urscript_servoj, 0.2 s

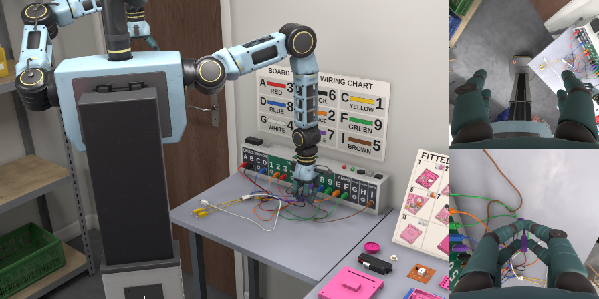R joints -29 114 -60 110 76 1 -110, 125 -533 96, 0 0 -100, -72 70 0, 0, tips 19 -5 130, 19 5 131, -19 11 130, -19 -11 130. L joints 121 9 -91 82 -60 98 -15, 410 -32 530, 0 0 -100, 0 -100 0, 112, tips 19 66 131, 19 -66 131, -19 -66 131, -19 66 131. Torso joints 863. Base. Camera -1314 -152 936, 91 -8 -40, -11 -99 -5
servoj([-0.5111, 1.9848, -1.0489, 1.9175, 1.3184, 0.0262, -1.9146]) # right
rq_move(255) # right
set_thumb([0.019, -0.005, 0.130]) # right
set_index([0.019, 0.005, 0.131]) # right
set_middle([-0.019, 0.011, 0.130]) # right
set_ring([-0.019, -0.011, 0.130]) # right
servoj([2.1149, 0.1619, -1.5840, 1.4287, -1.0471, 1.7152, -0.2686]) # left
rq_move(0) # left
set_thumb([0.019, 0.066, 0.131]) # left
set_index([0.019, -0.066, 0.131]) # left
set_middle([-0.019, -0.066, 0.131]) # left
set_ring([-0.019, 0.066, 0.131]) # left
set_torso([0.863])
set_base([0.000, 0.000, 0.0000])

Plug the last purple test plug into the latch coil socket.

servoj([-0.8585, 2.0744, -0.8727, 1.8386, 1.2936, 0.2159, -1.5541]) # right
set_thumb([0.018, 0.023, 0.111]) # right
set_index([0.019, -0.034, 0.097]) # right
set_middle([-0.019, -0.028, 0.101]) # right
set_ring([-0.019, 0.028, 0.101]) # right
servoj([2.1159, 0.1613, -1.5830, 1.4277, -1.0456, 1.7168, -0.2683]) # left
set_base([0.000, 0.000, 0.0005])
